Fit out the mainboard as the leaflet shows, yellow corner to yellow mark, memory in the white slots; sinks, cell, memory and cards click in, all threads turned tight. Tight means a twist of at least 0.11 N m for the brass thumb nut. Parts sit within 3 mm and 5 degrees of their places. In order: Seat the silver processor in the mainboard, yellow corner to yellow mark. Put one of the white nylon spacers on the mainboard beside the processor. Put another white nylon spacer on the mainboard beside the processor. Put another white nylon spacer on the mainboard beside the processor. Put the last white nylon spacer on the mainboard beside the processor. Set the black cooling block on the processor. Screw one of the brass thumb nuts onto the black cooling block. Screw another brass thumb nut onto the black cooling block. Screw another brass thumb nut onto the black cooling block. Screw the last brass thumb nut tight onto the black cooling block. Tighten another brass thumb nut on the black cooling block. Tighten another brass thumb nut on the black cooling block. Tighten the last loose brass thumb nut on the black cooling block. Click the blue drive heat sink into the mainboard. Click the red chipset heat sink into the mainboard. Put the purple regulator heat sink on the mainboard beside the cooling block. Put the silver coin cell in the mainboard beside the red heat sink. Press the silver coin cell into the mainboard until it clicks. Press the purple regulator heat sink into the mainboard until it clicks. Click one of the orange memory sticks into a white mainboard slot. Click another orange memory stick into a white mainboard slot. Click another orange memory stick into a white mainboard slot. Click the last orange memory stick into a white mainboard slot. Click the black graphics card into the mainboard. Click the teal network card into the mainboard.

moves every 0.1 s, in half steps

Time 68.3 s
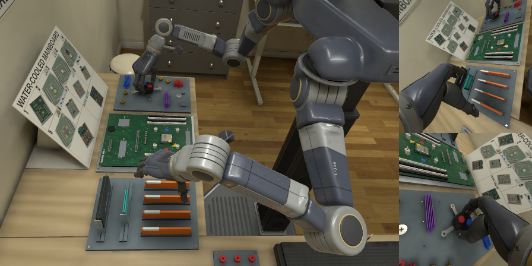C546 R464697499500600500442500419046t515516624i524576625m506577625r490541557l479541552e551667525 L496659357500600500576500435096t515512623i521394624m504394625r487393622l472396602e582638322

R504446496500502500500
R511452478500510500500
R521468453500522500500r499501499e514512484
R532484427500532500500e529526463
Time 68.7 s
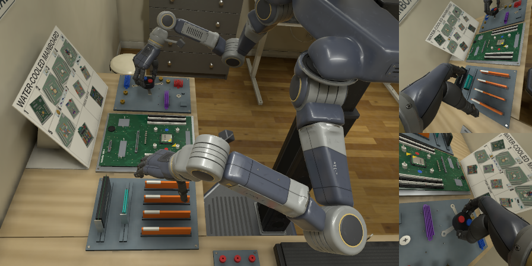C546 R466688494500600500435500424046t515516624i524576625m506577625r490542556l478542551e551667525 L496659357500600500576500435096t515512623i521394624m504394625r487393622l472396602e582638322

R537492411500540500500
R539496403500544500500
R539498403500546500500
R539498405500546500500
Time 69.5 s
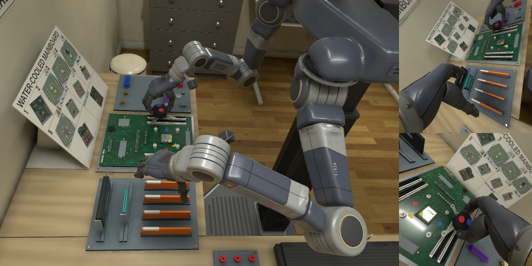C546 R483687452500600501402500480046t515516624i524576625m506577625r490542556l478542551e558675504 L496659357500600500576500435096t515512623i521394624m504394625r487393622l472396602e582638322

R537500409498544500500e410480487
R532502423498538502500
R524508441498530502500t504530493
R515512468498516500500
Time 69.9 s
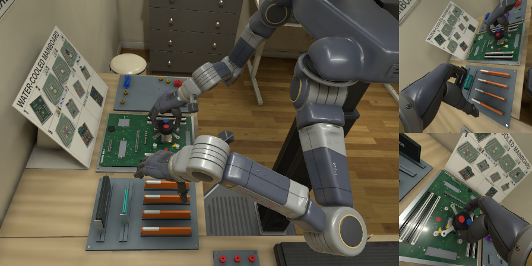C546 R490689435499600500400499509046t516516624i524576625m506577625r490542556l478542551e542672499 L496659357500600500576500435096t515512623i521394624m504394625r487393622l472396602e582638322

R506512492
R502508504
R502502504
hold
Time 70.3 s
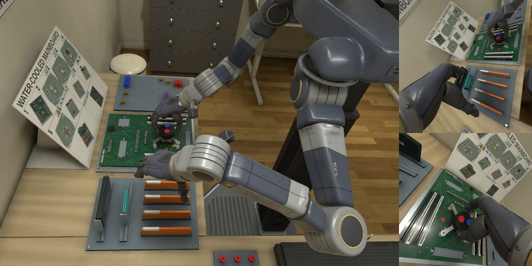C546 R490691434500600500401500511046t517516624i524577625m506577625r490542556l478542551e543672498 L496659357500600500576500435096t515512623i521394624m504394625r487393622l472396602e582638322

hold
hold
hold
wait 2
R500502504500498498500t501530493m500486497
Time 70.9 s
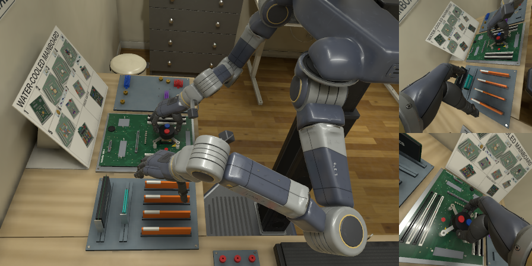C546 R490691434500600500401500511046t517516624i524577625m506577625r490542556l478542551e543672498 L496659357500600500576500435096t515512623i521394624m504394625r487393622l472396602e582638322

R500508504
R500510504500498498500
R502508502
R502510502
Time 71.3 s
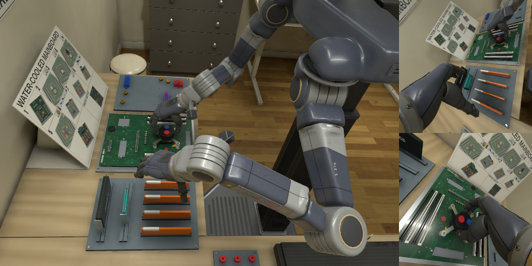C546 R490693434502600500400502509046t516516624i524577625m507577625r490542556l478542551e544672499 L496659357500600500576500435096t515512623i521394624m504394625r487393622l472396602e582638322

R502510502
R502506502
hold
hold
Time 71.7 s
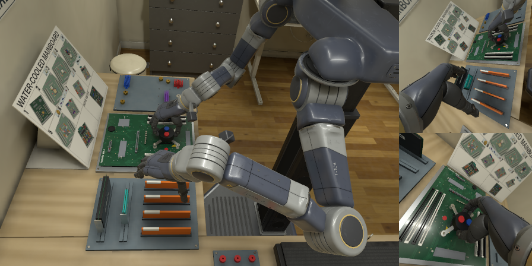C546 R490695434501600500400501509046t516516624i524577625m507577625r490542556l478542551e545673499 L496659357500600500576500435096t515512623i521394624m504394625r487393622l472396602e582638322

Rt501515498i499492499m500493498
Rt500499500i500499500m500499500
Rt500499500i500502500m500502500
R502500502t500498500i500503500m500503500
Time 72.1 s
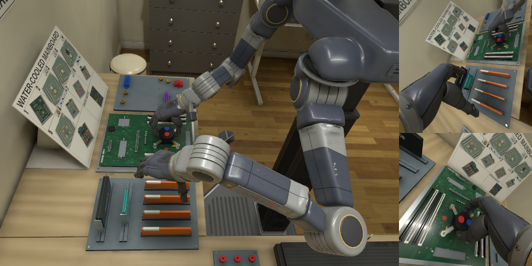C546 R490695434501600500400501509050t516513625i525578625m507579625r490542556l478542551e545673499 L496659357500600500576500435096t515512623i521394624m504394625r487393622l472396602e582638322

Rt500498500i500504500m500504500
Rt500493500i500507500m500507500r500499502l500499501
Rt500495500m500505500r501497503l500500503
Ri499503500r500499506l501498504
